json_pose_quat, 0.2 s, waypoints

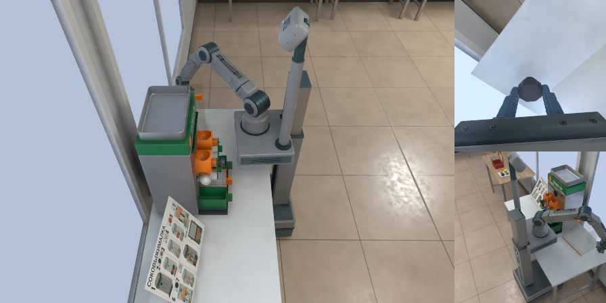R 518 -345 62, 17 18 -97, -73 68 0, 40. Base. Camera 253 1309 1547, -2 -65 -76, -100 4 -1
{"arm": {"position": [0.518, -0.345, 0.062], "rotation": [0.112, -0.394, 0.911, 0.049], "gripper": 0.040}, "base": [0.000, 0.000, 0.000]}

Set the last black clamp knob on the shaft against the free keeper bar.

{"arm": {"position": [0.516, -0.349, 0.086], "gripper": 0.000}}
